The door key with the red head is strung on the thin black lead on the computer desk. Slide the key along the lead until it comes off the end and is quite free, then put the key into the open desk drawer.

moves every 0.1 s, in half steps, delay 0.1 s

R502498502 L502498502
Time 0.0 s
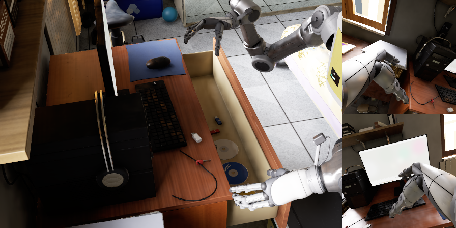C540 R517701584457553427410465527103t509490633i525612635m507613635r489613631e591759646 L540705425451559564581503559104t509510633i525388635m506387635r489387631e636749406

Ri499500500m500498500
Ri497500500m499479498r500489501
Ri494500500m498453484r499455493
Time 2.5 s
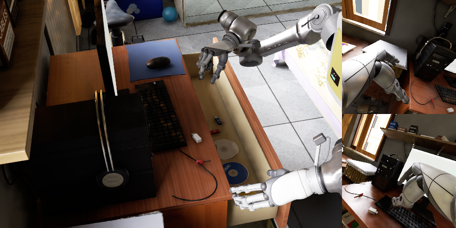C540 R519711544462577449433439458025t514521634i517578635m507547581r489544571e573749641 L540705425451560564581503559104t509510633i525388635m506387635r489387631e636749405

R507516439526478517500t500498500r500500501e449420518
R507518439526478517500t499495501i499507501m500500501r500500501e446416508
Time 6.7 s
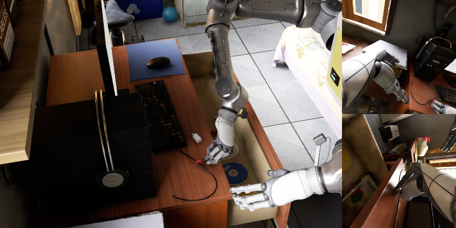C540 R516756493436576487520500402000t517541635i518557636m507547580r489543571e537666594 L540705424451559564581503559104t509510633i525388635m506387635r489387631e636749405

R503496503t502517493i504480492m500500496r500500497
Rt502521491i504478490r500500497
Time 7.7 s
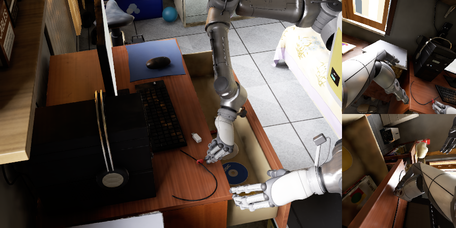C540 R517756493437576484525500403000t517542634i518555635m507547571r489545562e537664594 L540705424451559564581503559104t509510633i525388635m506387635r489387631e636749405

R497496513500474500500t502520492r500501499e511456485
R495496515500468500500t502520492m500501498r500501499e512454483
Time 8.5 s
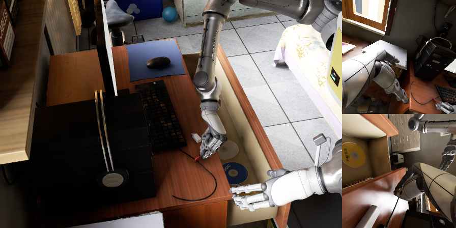C540 R513755499450576458564500423000t517542634i518555635m507548567r489546560e541651591 L540705424451559564581503559104t509510633i525388635m506387635r489387631e636749405

R469488536500500500500t502520492
R467484536500508500500t502520492
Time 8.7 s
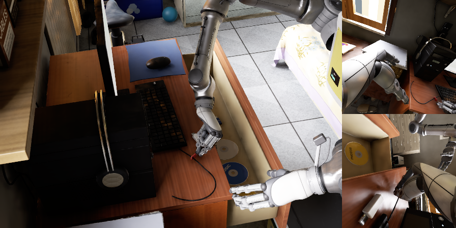C540 R509755502451576457566500425000t517542634i518555635m507548567r489546560e541651592 L540705424451559564581503559104t509510633i525388635m506387635r489387631e636749405

R469480536502516500500t502520492
R473478535502520500500t502520492i504480491
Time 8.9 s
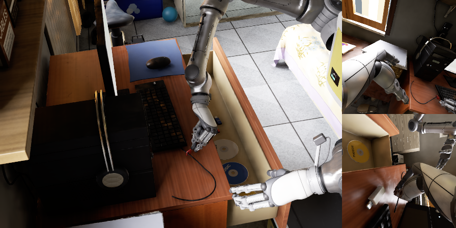C540 R506753506449576459563500422000t517542634i518555635m507548567r489546560e541650595 L540705425451559564581503559104t509510633i525388635m506387635r489387631e636749405

R475476536500520500500t502520492
R475476536500516500500t502520492
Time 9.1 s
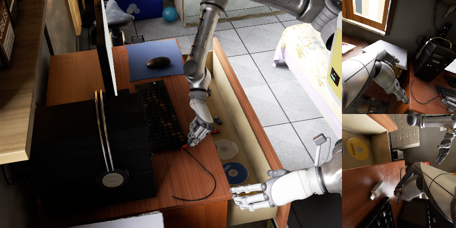C540 R502751510447576464557500417000t517542634i518555635m507548567r489546560e542647597 L540705424451559564581503559104t509510633i525388635m506387635r489387631e636749406

R472474541500510502500t502520492
R473476543t502520492
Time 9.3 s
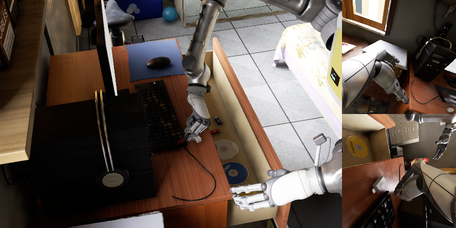C540 R500748514445576466552500415000t517542634i518555635m507548567r489546560e543645600 L540705425451559564581503559104t509510633i525388635m506387635r489387631e636749405

R476480540500502500500t502520492
R482484529t502520492
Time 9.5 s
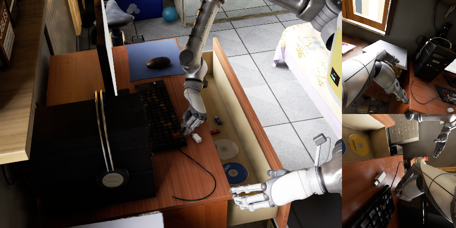C540 R496746518444576467551500414000t517542634i518555635m507548567r489546560e544643602 L540705424451559564581503559104t509510633i525388635m506387635r489387631e636749406

R491490516t502520492
R499496506t502520492
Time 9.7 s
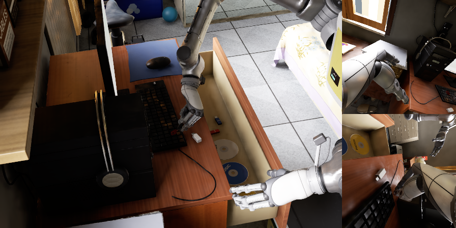C540 R495744521444576467551500414000t517542634i518555635m507548567r489546560e545642604 L540705425451559564581503559104t509510633i525388635m506387635r489387631e636749406

Rt502520492
Rt502520492
Rt502520492
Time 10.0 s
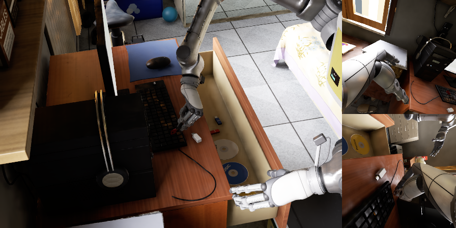C540 R495744521444576467551500414000t517542634i518555635m507548567r489546560e545642604 L540705424451559564581502559104t509510633i525388635m506387635r489387631e636749406

R514500507t502520492
R529500512502502500500t502520492
